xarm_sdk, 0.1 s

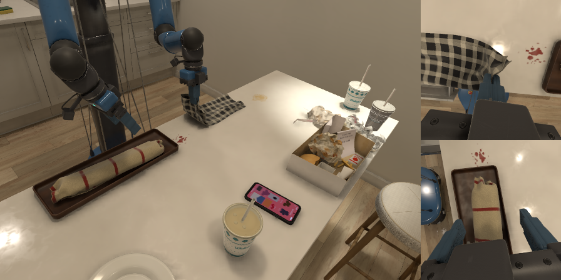R 602 -279 1075, 18 46 -87, 98 2 21, 94. L 566 36 1024, 16 -3 -99, -2 -100 2, 2. Base. Camera 1208 -597 1560, -51 59 -63, 71 70 9
right.set_servo_cartesian([602.1, -278.8, 1074.8, 166.5, -26.3, 97.0])
right.set_gripper_position(850)
left.set_servo_cartesian([566.5, 36.4, 1023.8, 178.6, -9.4, -1.2])
left.set_gripper_position(22)
base.move(0.0, 0.0, 0.0)

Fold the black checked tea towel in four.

right.set_servo_cartesian([602.2, -278.8, 1074.7, 166.5, -26.3, 97.0])
left.set_servo_cartesian([565.5, 53.0, 1033.4, 176.8, -10.4, -0.9])
left.set_gripper_position(0)
